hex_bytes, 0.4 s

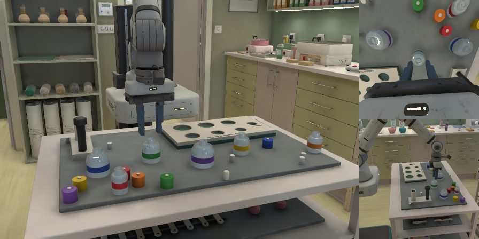R -71 253 760, 0 100 1, -92 0 -39, 33. Base. Camera 351, 0 29 96, 100 -1 0

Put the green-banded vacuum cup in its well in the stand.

7EF7E88DA800800800B28800800800
